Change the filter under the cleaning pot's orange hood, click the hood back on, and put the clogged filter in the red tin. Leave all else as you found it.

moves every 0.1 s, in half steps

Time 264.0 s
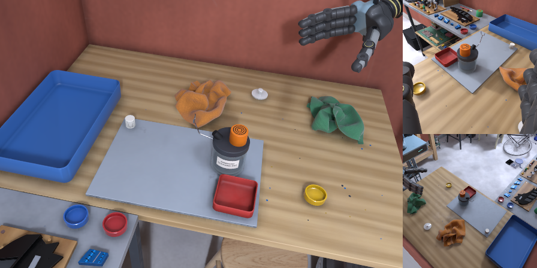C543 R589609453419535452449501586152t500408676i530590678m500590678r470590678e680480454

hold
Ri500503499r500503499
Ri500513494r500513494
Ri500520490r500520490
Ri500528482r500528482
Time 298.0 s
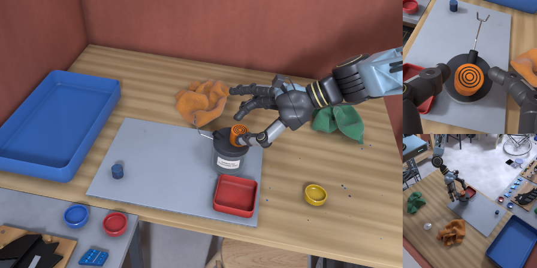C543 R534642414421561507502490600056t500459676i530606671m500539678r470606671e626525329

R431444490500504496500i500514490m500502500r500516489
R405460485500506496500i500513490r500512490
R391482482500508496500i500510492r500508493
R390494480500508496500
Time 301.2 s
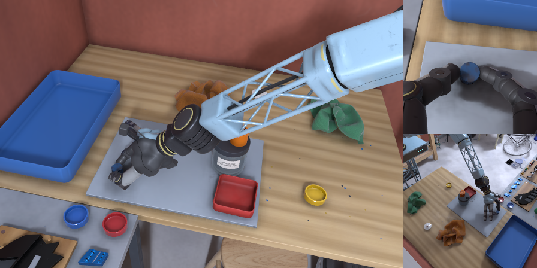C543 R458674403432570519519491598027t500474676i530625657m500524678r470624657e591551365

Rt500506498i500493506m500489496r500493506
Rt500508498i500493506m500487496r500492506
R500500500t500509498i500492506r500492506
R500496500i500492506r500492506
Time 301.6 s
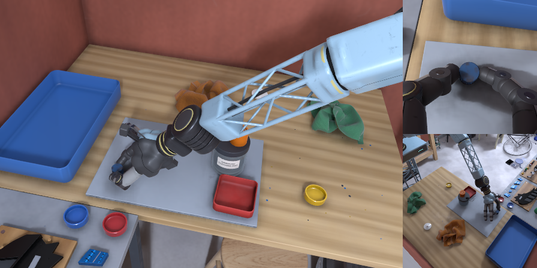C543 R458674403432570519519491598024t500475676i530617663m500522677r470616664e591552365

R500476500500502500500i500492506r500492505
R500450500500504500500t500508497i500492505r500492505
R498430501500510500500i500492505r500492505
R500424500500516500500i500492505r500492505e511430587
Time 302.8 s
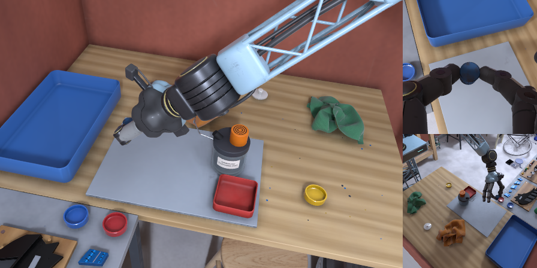C543 R469632401445571544554490583024t500475675i530595676m500522677r470594676e605518379

R604500479502530499500e541466447
R603510477501530497500e536474451
R603518480502530496500
R603526480502530496500
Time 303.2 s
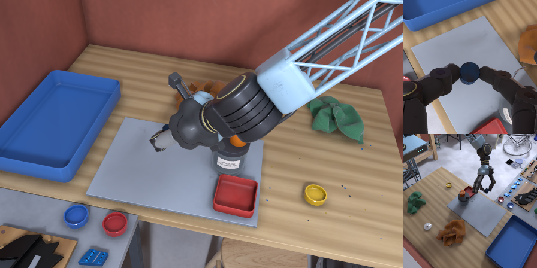C543 R494632396457571556572490568024t500475675i530595676m500522677r470594676e613511369

R600534480502528499500
R599538482502520499500
R597544483502514499500e524494462
R594552485e523496460
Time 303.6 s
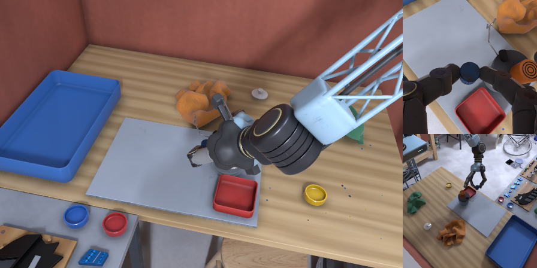C543 R515640392466570563582490557024t500475675i530595676m500522677r470594676e619509361

R587562485e517504462
R576570487e507516461
R559574490e498526462
R536570494e488534468
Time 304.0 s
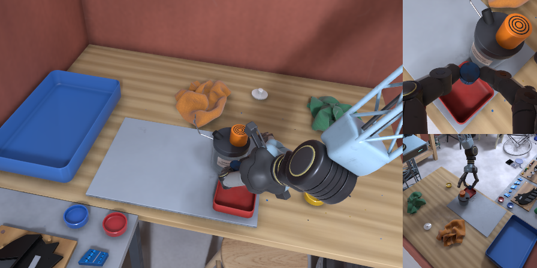C543 R530652389466570563582489556024t500475675i530595676m500522677r470594676e621512353

R518556499e484534477
R507542500e485526486
R502526499499500498500e488518491
R500512500
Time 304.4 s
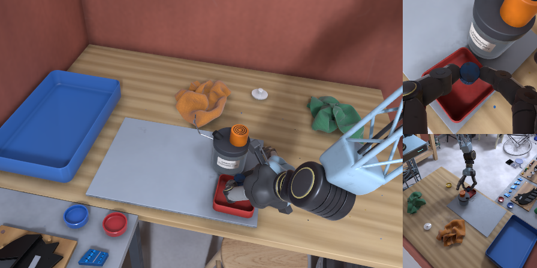C543 R534664388467570563582489556024t500475675i530595676m500522677r470594676e618518349

hold
hold
hold
R500508500
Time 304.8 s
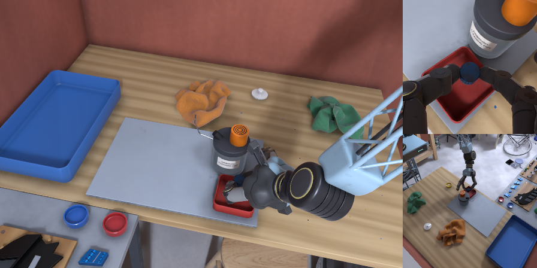C543 R533664388467570563582489556024t500475675i530595676m500522677r470594676e618518349

R500518500
R499526498
R499528498
R500526500
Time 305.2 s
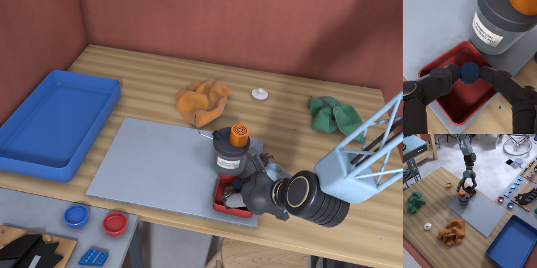C543 R533670388467570563582489556024t500475675i530595676m500522677r470594676e616522347

R501522502
R501516502
R500510500
R500506500
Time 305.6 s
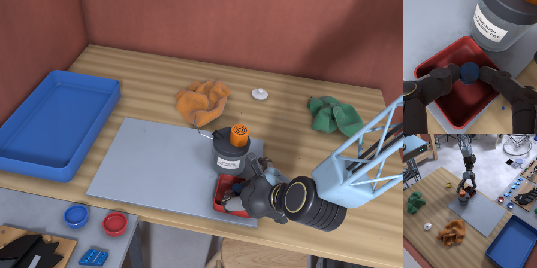C543 R533673388467570563582489556024t500475675i530595676m500522677r470594676e614524346

R500502500
hold
hold
R500500500t500504499m500494499
R500498500t500499500m500499500
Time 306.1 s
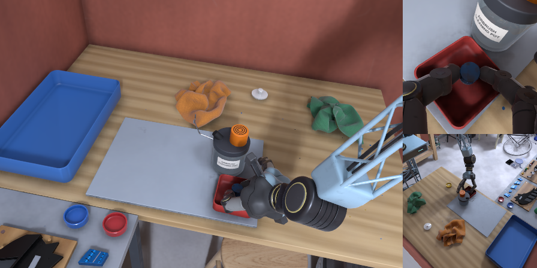C543 R533673388467570563582489556024t500475675i530595676m500522678r470594676e614524346

Rm500501500
Rt500499500
Rt500499500
R500498500t500499500m500501500
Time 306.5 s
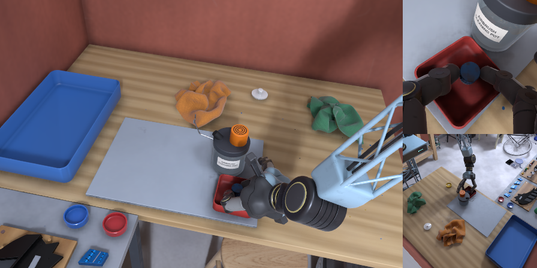C543 R533673388467570563582489556027t500474676i530595676m500524678r470594676e614524346

R500484500t500495500i500502499m500505500r500502499
R500468500t500490500i500515492m500510500r500515492
R506448494t500488500i500517491m500512500r500517491
R511436487t500487500i500516490m500512500r500517490e533452513
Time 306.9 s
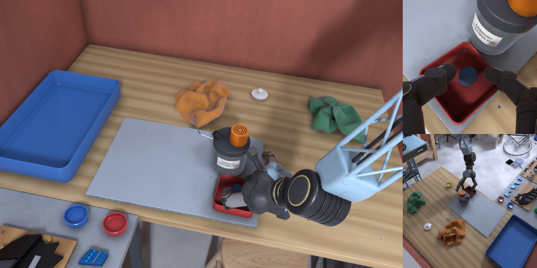C543 R534667387467570563582489556043t500466676i530606670m500532678r470605671e617519348

R516424476t500488500i500515489m500512500r500515489e542446512
R521420469t500488500i500513490m500512500r500513490e546442514
R523422468t500491500i500509493m500509500r500510492e544446515
R522430470t500494500i500505496
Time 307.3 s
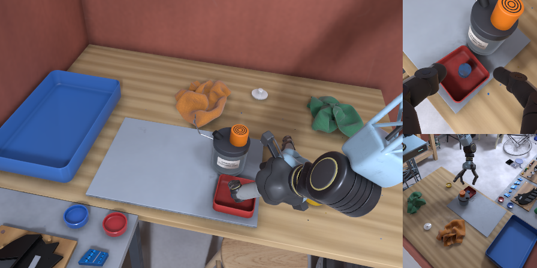C543 R538650381467571563582489556069t500453676i530622659m500546678r470621659e626507351

R516446476i500503498r500503498
R510462485
R505482492r500501499
hold
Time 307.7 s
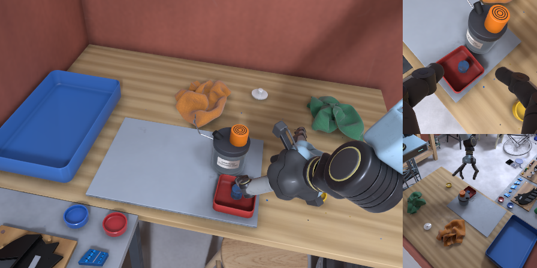C543 R540641377467570563582489556074t500451676i530625657m500547678r470624657e631502353

hold
hold
hold
hold
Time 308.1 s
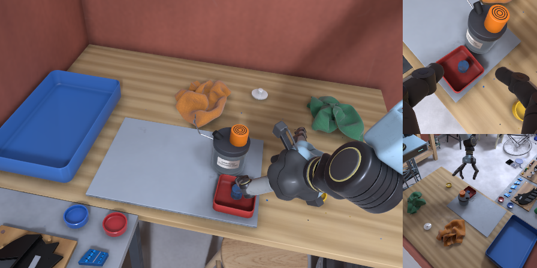C543 R540642377467570563582489556074t500450676i530625657m500548678r470625657e631502353

hold
hold
hold
hold
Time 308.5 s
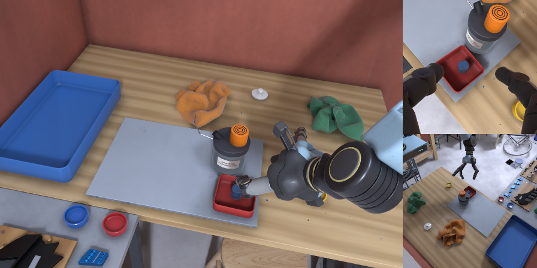C543 R540642377467570563582489556074t500450676i530625657m500548678r470625657e631502353

done
